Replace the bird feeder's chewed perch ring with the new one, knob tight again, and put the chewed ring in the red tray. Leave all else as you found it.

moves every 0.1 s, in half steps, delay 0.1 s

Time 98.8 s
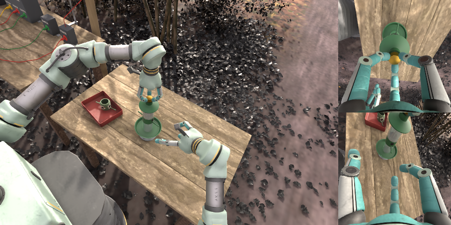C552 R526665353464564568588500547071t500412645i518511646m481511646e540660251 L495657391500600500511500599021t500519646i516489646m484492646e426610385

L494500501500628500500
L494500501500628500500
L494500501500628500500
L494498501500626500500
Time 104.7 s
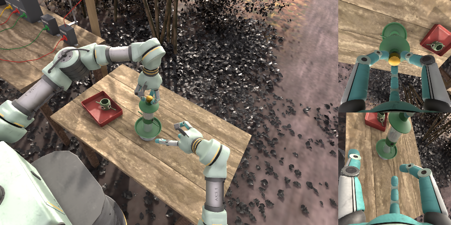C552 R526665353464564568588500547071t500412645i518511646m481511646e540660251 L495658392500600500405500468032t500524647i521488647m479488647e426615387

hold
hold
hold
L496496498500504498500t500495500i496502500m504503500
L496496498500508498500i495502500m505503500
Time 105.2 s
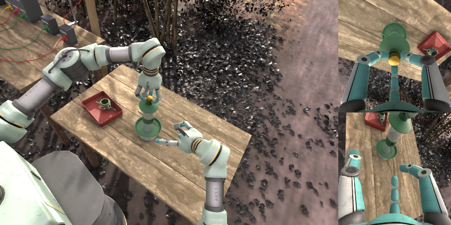C552 R526665353464564568588500547071t500412645i518511646m481511646e540660251 L495658392500600500406500465031t500524647i520489647m479488647e426616387

L496498498500518500500t500495500i495502500
L496498498500534500500t500495500i499500500m505503500
L496498500500564500500t500497499i495503498m505503498
L496498500500592500500t500492496i490507494m511505494
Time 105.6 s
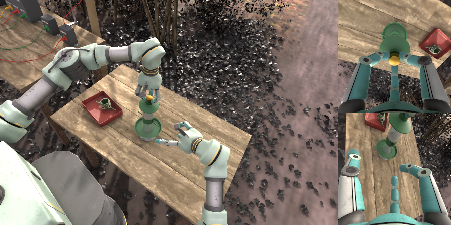C552 R526665353464564568588500547071t500412645i518511646m481511646e540660251 L495657391500600500402500480025t500520647i518489647m482490648e426615387

L498498500500612500500t500491495i487509493m513506493
L496498498500622500500
L496496498500626498500i489509494
L496496498500628498500t500491496i488509494m513505494
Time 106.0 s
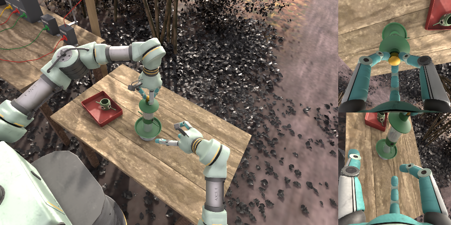C552 R526665353464564568588500547071t500412645i518511646m481511646e540660251 L495658392500600500418500558022t500519646i517489646m483491646e426612386

L496498498500628500500t500492496i489508494m512505494
L496498498500628500500
L496496498500628500500t500491496i488509494m513505494
L494496499500628500500t500489496i487510493m515506493
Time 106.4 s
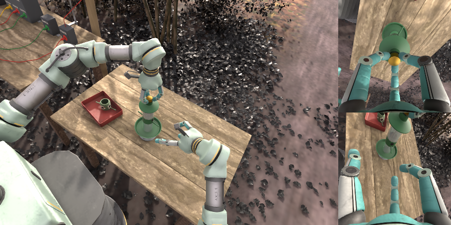C552 R526665353464564568588500547071t500412645i518511646m481511646e540660251 L495658392500600500477500597022t500519646i517490646m483491646e425610385

L494496499500628500500t500488495i485511492m517507492
L494496499500628500500t500489496i487510493m515506493
L496496498500628498500t500488494i486510492m517506491
L494496501500628498500t500487494i485510491m517507491
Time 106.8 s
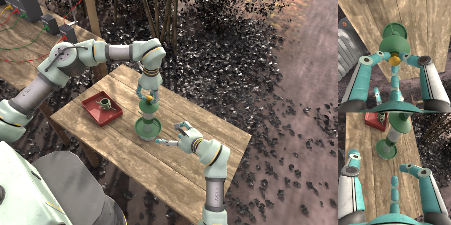C552 R526665353464564568588500547071t500412645i518511646m481511646e540660251 L495658391499600500556500583022t500519646i517490646m483491646e425608384

L494496501500628500500
L494496501500628500500
L496496500500628500500e508506495
L494496501500628500500
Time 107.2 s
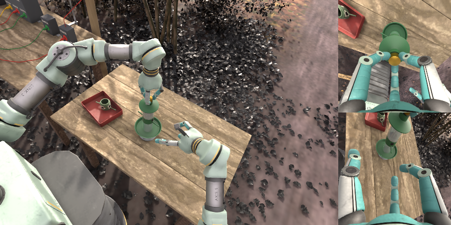C552 R526665353464564568588500547071t500412645i518511646m481511646e540660251 L495658391500600500599500515022t500519646i517490646m483491646e425607384

L494498501500628500500t500489495i487509493m515505493
L496496500500628500500t500488495i486510493m517506492
L496496500500628500500t500487494i485510492m517507491
L496496500500628500500
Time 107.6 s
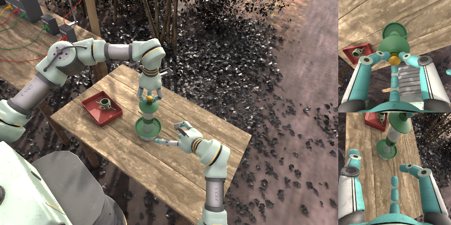C552 R526665353464564568588500547071t500412645i518511646m481511646e540660252 L495658391500600500571500430022t500519646i517491646m483491646e425607384

L496498500500630498500
L496498500500628498500
L496496500500624500500
L496496500500614500500
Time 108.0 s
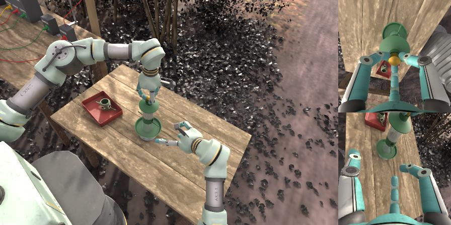C552 R526665353464564568588500547071t500412645i518511646m481511646e540660252 L495658391500600500497500400022t500519646i517491646m484491646e424606383

L496496500500588500500t500488495i486509493m515506493
L496498500500560500500t500487494i484510491m517507491
L496498500500532500500
hold
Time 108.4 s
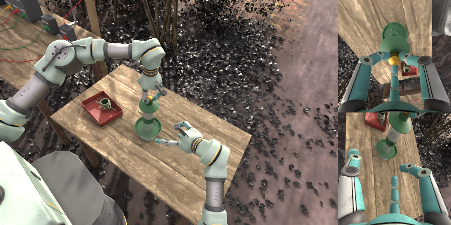C552 R526665353464564568588500547071t500412645i518511646m481511646e540660252 L495658391500600500454500411022t500519646i517491646m484491646e425606383

Lm516507492
Lt500488495i486509493m515506493
Lt500487494i484510491m516507492
Lt500490496i488507494m513505494
L496496498500498500500t500497498i496503498m504502498
L496496498500494500500t500501500i501500500m499500500
L496496498500482500500t500502500i502499500m498499500
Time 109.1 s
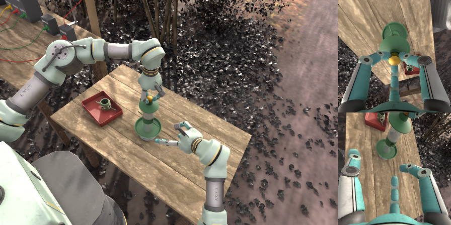C552 R526665353464564568588500547071t500412645i518511646m481511646e540660252 L495658392500600500454500411024t500520646i518491647m483490646e425606383

L496498498500466500500t500503500i502498500m497498500
L496498498500436500500t500503500i502498500
L496498498500408500500
L496498500500388500500m498499500
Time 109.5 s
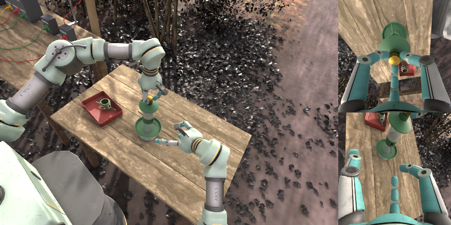C552 R526665353464564568588500547071t500412645i518511646m481511646e540660252 L495658391500600500481500402030t500523647i520489647m481489646e425606383

L496498500500378500500
L496498498500374500500i500499500
L496498498502372500500
L496498498502372500500e508516503
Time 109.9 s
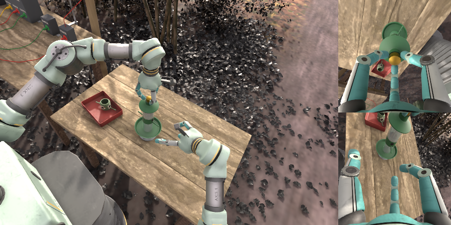C552 R526665353464564568588500547071t500412645i518511646m481511646e540660252 L495658391500600500556500417032t500524647i521488647m479488646e425606383

L496498498500372500500
L496500500500372498500
L496498500500372500500
L496498498500372500500
